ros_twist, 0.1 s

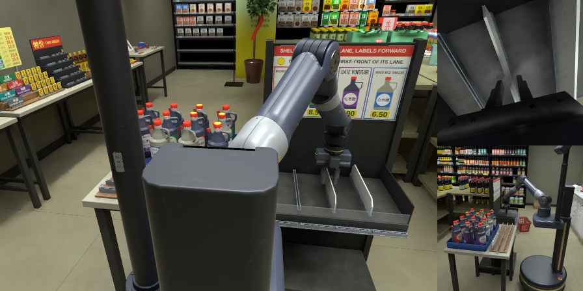R 522 -298 56, -1 0 -100, -2 -100 0, 30. Base. Camera -423 -52 642, 89 15 -44, 16 -99 -2

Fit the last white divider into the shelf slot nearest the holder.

twist: {linear: {x: 0.000, y: 0.000, z: 0.000}, angular: {x: 0.00, y: 0.00, z: 0.00}}
gripper: {position: 0.030}
cmd_vel: {linear: {x: 0.000, y: 0.000}, angular: {z: 0.00}}
